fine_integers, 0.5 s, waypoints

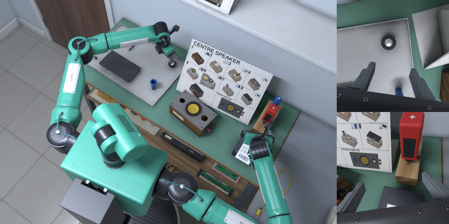R 495 -440 171, 75 14 -65, 19 -98 0, 110. L 730 101 146, 14 -9 -99, -52 -85 0, 66. Base. Camera -238 -324 1506, 43 19 -88, 41 -91 1
49550,-43987,17149,-27713,-2706,-12819,11000,73002,10076,14606,29678,-8342,2516,6613,0,0,0

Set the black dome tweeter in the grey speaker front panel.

49571,-44036,17114,-27707,-2708,-12815,11000,77872,8928,7681,30233,-8785,-51,6613,3,-10,0
